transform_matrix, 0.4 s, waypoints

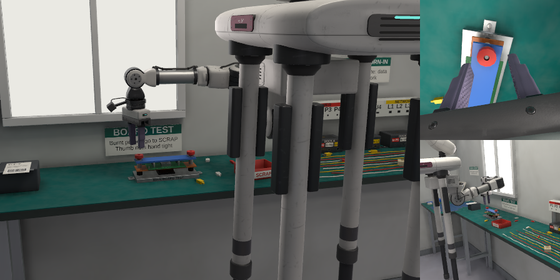R 640 353 128, 1 -1 -100, 92 39 1, 46. Base. Camera -941 553 520, 93 -27 -23, -28 -96 1
matrix: -0.393 0.919 0.011 0.640 0.919 0.393 -0.005 0.353 -0.009 0.008 -1.000 0.128; gripper: 0.046
base: 0.000 0.000 0.000

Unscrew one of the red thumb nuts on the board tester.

matrix: -0.394 0.919 0.010 0.637 0.919 0.394 -0.006 0.348 -0.009 0.007 -1.000 0.086
